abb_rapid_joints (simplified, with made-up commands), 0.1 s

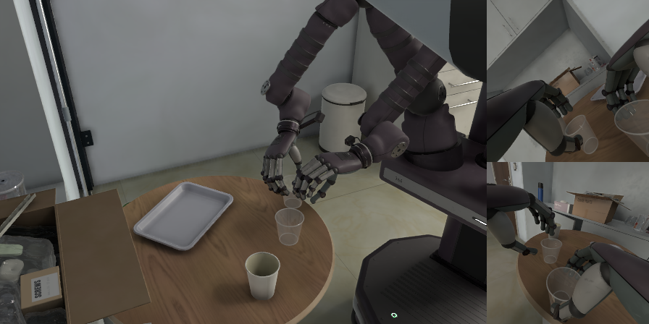R joints -7 21 -49 120 82 51 -104, 466 -295 759, 10 48 -87, 98 11 18, 60, tips 15 1 140, 21 77 141, 4 75 141, -12 75 136, -27 78 121. L joints -91 62 -37 114 60 -40 -12, 512 -201 809, 62 -16 -77, -75 19 -64, 48, tips 15 -11 140, 21 -73 140, 4 -74 140, -12 -74 136, -27 -77 121. Torso joints 369. Camera 1219 451 1528, -52 -66 -55, -78 63 -2
T_ROB_R: MoveAbsJ [-6.7,20.9,-48.7,120.4,81.9,51.1,-104.1], v10, fine, tool0;
T_ROB_R: g_MoveTo 59.7;
T_ROB_R: Set_thumb [15.0,1.0,139.9];
T_ROB_R: Set_index [20.9,76.6,140.7];
T_ROB_R: Set_middle [4.2,74.7,140.5];
T_ROB_R: Set_ring [-12.3,74.8,136.0];
T_ROB_R: Set_little [-27.2,78.3,120.8];
T_ROB_L: MoveAbsJ [-90.8,61.9,-37.4,114.2,59.9,-39.7,-11.5], v10, fine, tool0;
T_ROB_L: g_MoveTo 47.9;
T_ROB_L: Set_thumb [15.1,-10.6,139.6];
T_ROB_L: Set_index [20.9,-73.3,140.5];
T_ROB_L: Set_middle [4.1,-73.8,140.3];
T_ROB_L: Set_ring [-12.5,-74.1,136.0];
T_ROB_L: Set_little [-27.3,-77.1,120.5];
Set_torso [368.7];

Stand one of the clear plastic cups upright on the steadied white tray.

T_ROB_R: MoveAbsJ [-7.9,19.3,-49.1,120.6,80.4,50.2,-102.4], v80, fine, tool0;
T_ROB_R: g_MoveTo 56.5;
T_ROB_R: Set_thumb [15.0,4.9,139.9];
T_ROB_R: Set_index [20.9,74.6,140.7];
T_ROB_R: Set_middle [4.2,75.7,140.5];
T_ROB_R: Set_ring [-12.3,69.8,136.0];
T_ROB_R: Set_little [-27.2,72.3,120.8];
T_ROB_L: g_MoveTo 48.0;
T_ROB_L: Set_thumb [15.2,-10.4,139.6];
T_ROB_L: Set_index [20.9,-72.5,140.6];
T_ROB_L: Set_ring [-12.5,-74.0,136.0];
T_ROB_L: Set_little [-27.3,-76.9,120.5];
